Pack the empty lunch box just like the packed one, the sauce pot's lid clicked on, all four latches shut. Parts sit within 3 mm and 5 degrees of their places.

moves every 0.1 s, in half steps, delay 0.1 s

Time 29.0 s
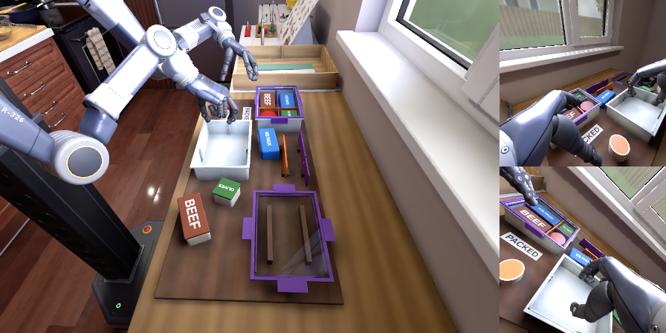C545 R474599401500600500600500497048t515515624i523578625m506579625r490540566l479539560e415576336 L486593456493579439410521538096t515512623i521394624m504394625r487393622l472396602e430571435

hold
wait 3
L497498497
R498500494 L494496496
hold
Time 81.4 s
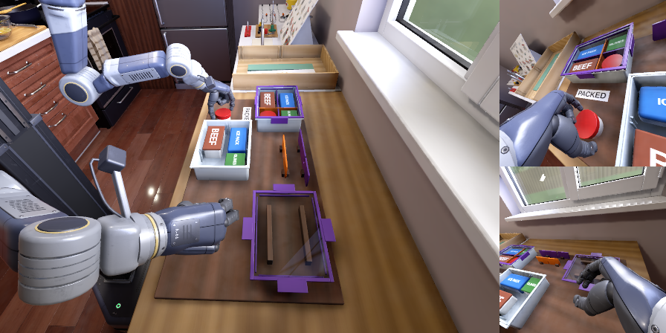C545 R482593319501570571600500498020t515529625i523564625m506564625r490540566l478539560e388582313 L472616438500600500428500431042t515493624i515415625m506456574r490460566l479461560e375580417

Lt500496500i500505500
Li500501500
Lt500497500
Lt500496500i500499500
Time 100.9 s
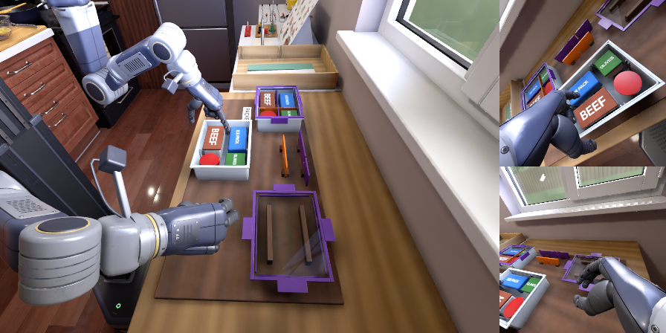C545 R482593319501570571600500498020t515529625i523564625m506564625r490540566l478539560e388582313 L464605405471595514404471498058t515491624i524379617m506457574r490460566l478461560e389582422

L504518499499502487500
L503512501500502489500
L500506500
hold
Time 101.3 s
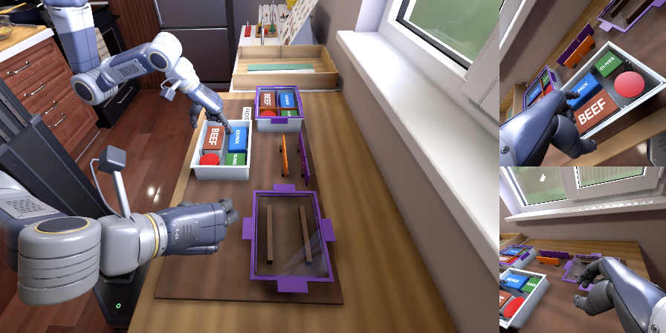C545 R482593319501570571600500498020t515529625i523564625m506564625r490540566l478539560e388582313 L465608405479597514402479500059t515491624i524379617m506457574r490460566l478461560e382581421

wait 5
Li500497498
Li501497498
hold
hold
hold
Li500497498
hold
hold
Li500497498
hold
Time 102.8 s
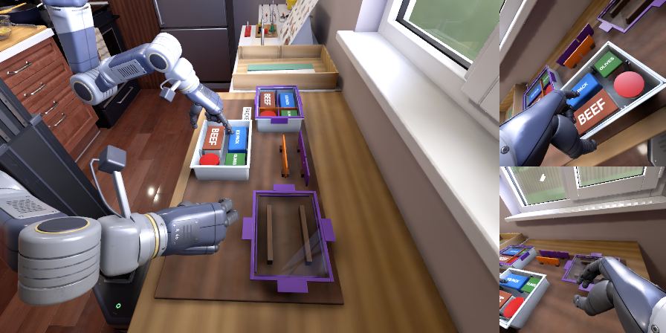C545 R482593319501570571600500498020t515529625i523564625m506564625r490540566l478539560e388582313 L465609404479597514402479500060t515491624i524377615m506457574r490460566l478461560e381581420

hold
Lt500502500i500497498
Lt500499501i501497498
Lt499504501
Lt499504501i501498498
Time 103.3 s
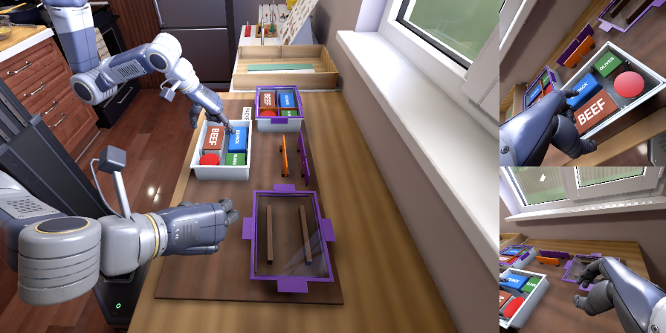C545 R482593319501570571600500498020t515529625i523564625m506564625r490540566l478539560e388582313 L465609404479597514402479500063t515492625i525372612m506457574r490460566l478461560e381581420

Lt498507500i500498498
Lt499508499i500497498
Lt499508499i500497498
Lt499508499
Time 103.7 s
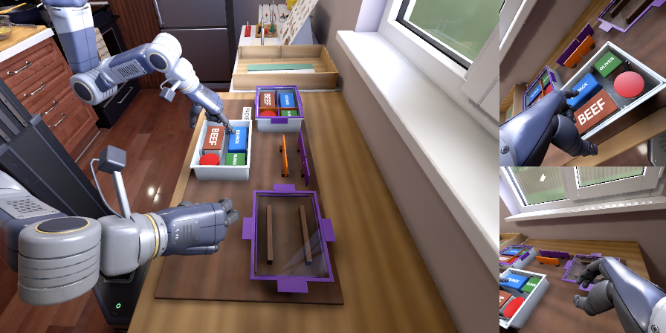C545 R482593319501570571600500498020t515529625i523564625m506564625r490540566l478539560e388582313 L465609404479597514402479500069t513499625i525373613m506457574r490460566l478461560e381581420

Lt499506499i500497498
Lt499506499
Lt499507498i500498498
Lt499508498i500498498
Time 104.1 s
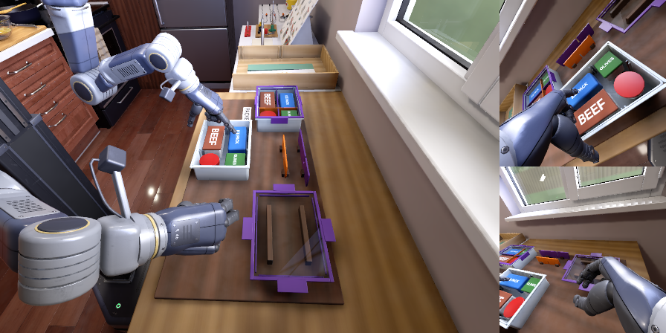C545 R482593319501570571600500498020t515529625i523564625m506564625r490540566l478539560e388582313 L465609404479597514402479500079t512508624i525370611m506457574r490460566l478461560e381581420

L498500501499500498500t499508497
L501508502499500492500i500497498
L501514502500502485500
L499518503501502480500
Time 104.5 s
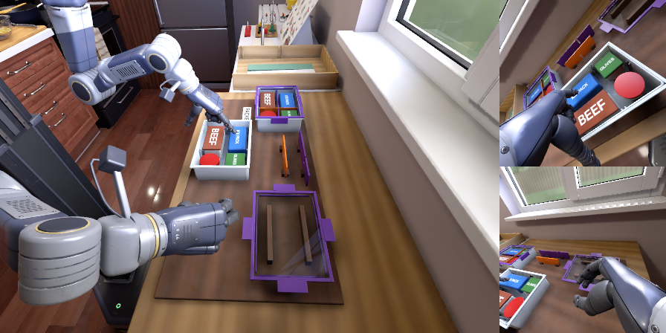C545 R482593319501570571600500498020t515529625i523564625m506564625r490540566l478539560e388582313 L465609405482597514402482500088t511517621i525371611m506457574r490460566l478461560e379581420

L499520503500502478500i501498498e439482477
L498518501499504481500i501498498
L498514501498502486500
L500512500499502492500i500498498
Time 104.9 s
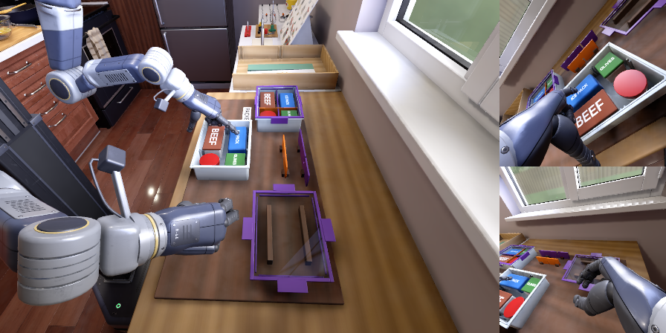C545 R481593319501570571600500498020t515529625i523564625m506564625r490540566l478539560e388582313 L466614405496599514400496502091t511518620i526367608m506457574r490460566l478461560e367577416

L498510501i500498498
L498508501i500497497
L498506501i500497497
Li500497497
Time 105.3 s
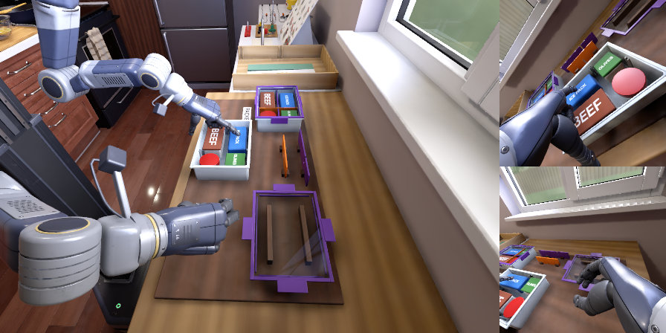C545 R482593319501570571600500498020t515529625i523564625m506564625r490540566l478539560e388582313 L466616405500599513400499503092t511518620i526365606m506457574r490460566l478461560e365576415

Li500497497
Li500497496
L498500501i500497497
Li501496496
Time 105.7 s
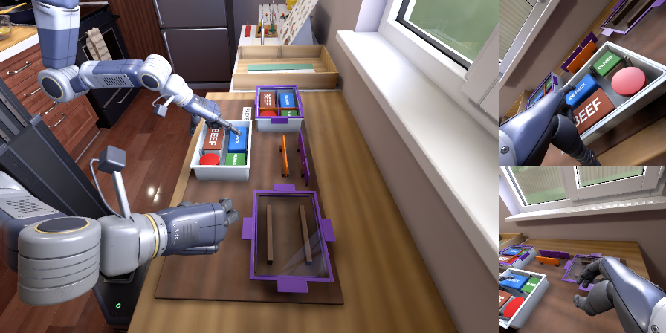C545 R482593319501570571600500498020t515529625i523564625m506564625r490540566l478539560e388582313 L466616405500599514400499503094t511518620i526361601m506457574r490460566l478461560e365576415

Li501497496
hold
Li500499498
Li500499499
Li500500501
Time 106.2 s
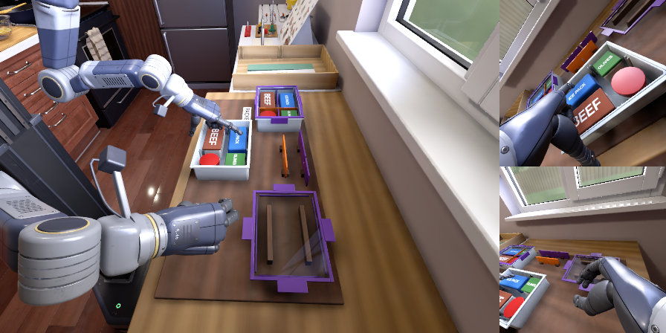C545 R482593319501570571600500498020t515529625i523564625m506564625r490540566l478539560e388582313 L466617405500599513400499503096t511518620i527357597m506457574r490460566l478461560e365576415

L496498501i500500501
L492494501501498508500
L488490503500496517500i500500499
L488488503499496520500i500498497
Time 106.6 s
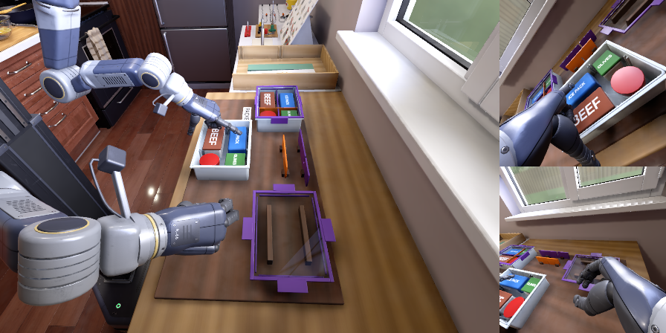C545 R482593319501570571600500498020t515529625i523564625m506564625r490540566l478539560e388582313 L465616405495599514400495502096t511518620i527356597m506457574r490460566l478461560e366577415

L488488503502498521500i500499498
L490492502502498516500i500500501
L493500503499498509500
L496506501500500504500
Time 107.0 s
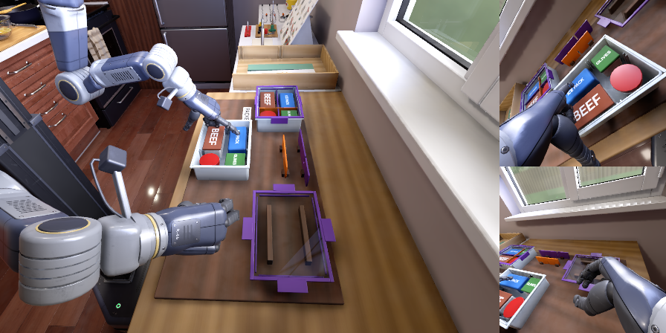C545 R482593319501570571600500498020t515529625i523564625m506564625r490540566l478539560e388582313 L463614405482597514402482500096t511518620i527355596m506457574r490460566l478461560e373579417

L498506501i500499498
hold
Li500498497
L498500501i500501500
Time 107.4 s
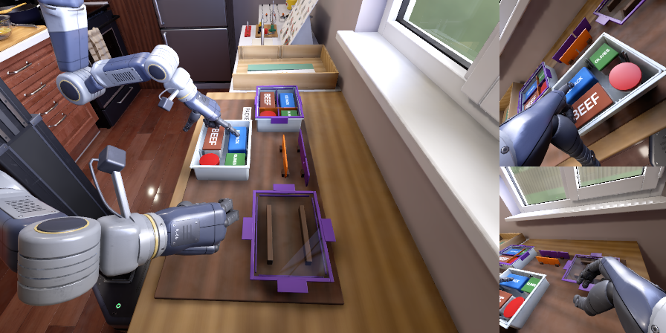C545 R482593319501570571600500498020t515529625i523564625m506564625r490540566l478539560e388582313 L463615405481597514402481500096t511518620i527355595m506457574r490460566l478461560e374579418

Li500501502
Li500502502
hold
Li500501500
Li500502502
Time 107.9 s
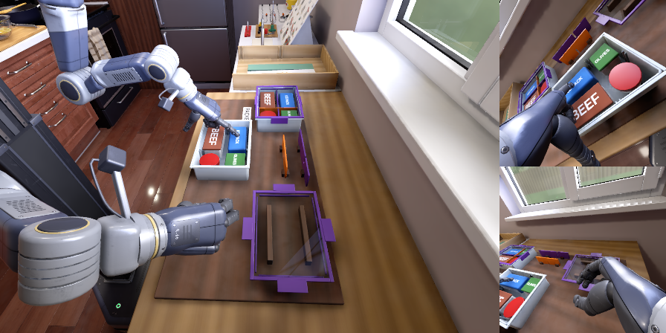C545 R482593319501570571600500498020t515529625i523564625m506564625r490540566l478539560e388582313 L463615405481597514402481500096t511518620i527356596m506457574r490460566l478461560e374579418

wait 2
L498502501i500502503
hold
L498504501
Li500501502
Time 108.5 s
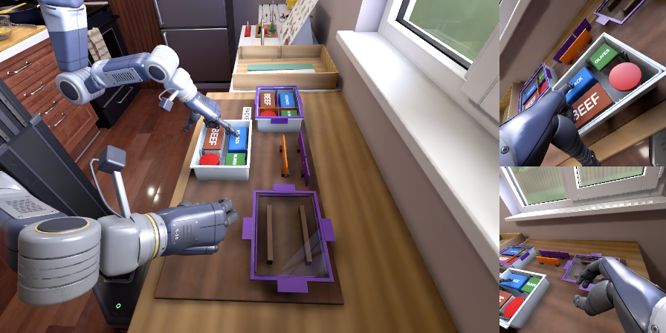C545 R482593319501570571600500498020t515529625i523564625m506564625r490540566l478539560e388582313 L463615405482597514402481500096t511518620i527357597m506457574r490460566l478461560e374579417

L496504500
Li500501501
L497502499i501498498
L499502498
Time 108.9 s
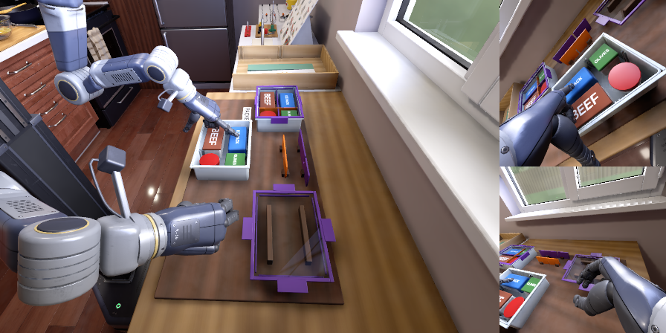C545 R482593319501570571600500498020t515529625i523564625m506564625r490540566l478539560e388582313 L463615405482597514402482500096t511518620i526357598m506457574r490460566l478461560e373579417

Li502498498
L499502496i503498498
Li504498498
Li504498498
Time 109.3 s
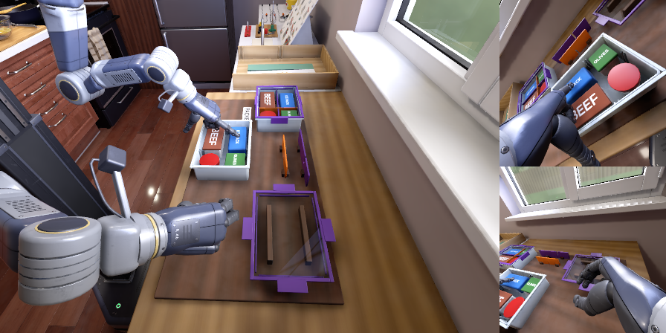C545 R482593319501570571600500498020t515529625i523564625m506564625r490540566l478539560e388582313 L463616405482597514402481500096t511518620i527354595m506457574r490460566l478461560e373579418

L497500499i503498498
L497500499i501498497
Li499498497
Li497501501
Li497502503
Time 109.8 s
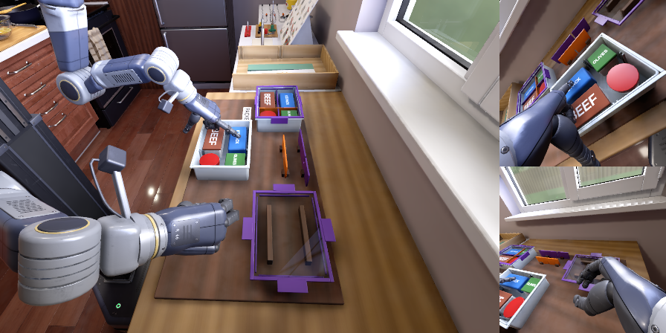C545 R482593319501570571600500498020t515529625i523564625m506564625r490540566l478539560e388582313 L463616404481597514402481500096t511518620i529351590m506457574r490460566l478461560e374579418

Li498503505
Li499505506
hold
Li500499499
L494502502499500503500i501498497
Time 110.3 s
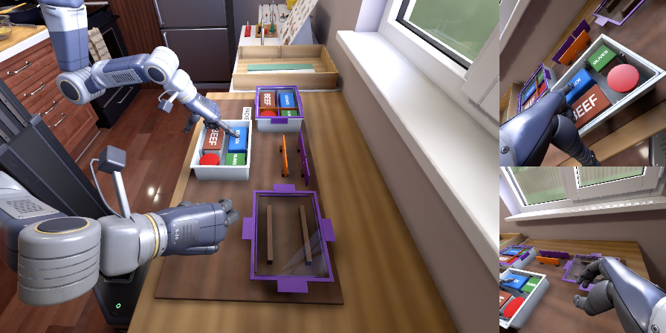C545 R482593319501570571600500498020t515529625i523564625m506564625r490540566l478539560e388582313 L463615404482597514402482500096t511518620i527356596m506457574r490460566l478461560e374579418

L494502502500498504500
L496500501500498506500i501498497
L496500500500500506500
L496500500500500506500
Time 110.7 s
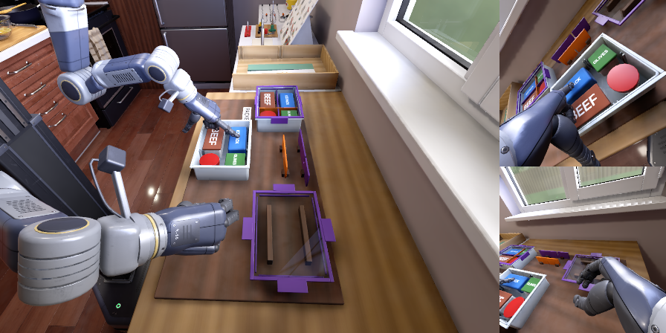C545 R482593319501570571600500498020t515529625i523564625m506564625r490540566l478539560e388582313 L462615404480597514402480499096t511518620i527354594m506457574r490460566l478461560e375580418

L496500501500500506500i501498497
Li501498497
hold
Li501499498
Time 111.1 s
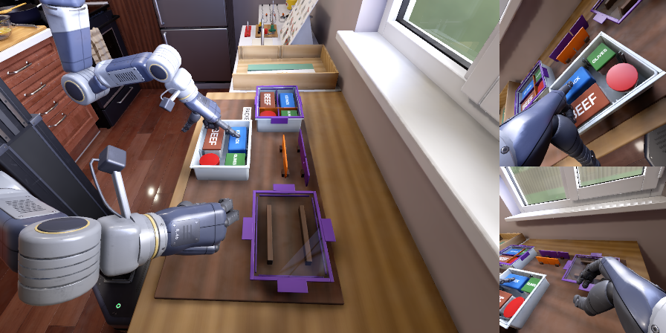C545 R482593319501570571600500498020t515529625i523564625m506564625r490540566l478539560e388582313 L462615404477596514403477499096t511518620i527351590m506457574r490460566l478461560e376580418

Li501500499
Li501500500
Li501499498
Li501498497
Li501499498
Li499504506
Li498505507
